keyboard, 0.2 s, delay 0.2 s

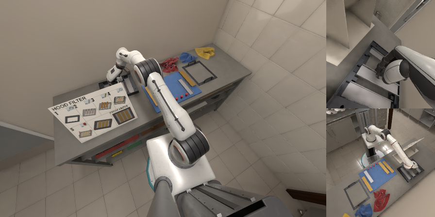R -388 738 648, -1 100 7, -92 2 -40, 0, tips 21 58 176, 33 75 178, 9 75 177, -15 61 80, -31 60 72. Base. Camera 1640, 0 87 50, 100 0 0

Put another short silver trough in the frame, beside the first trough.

> d1 f6 k1
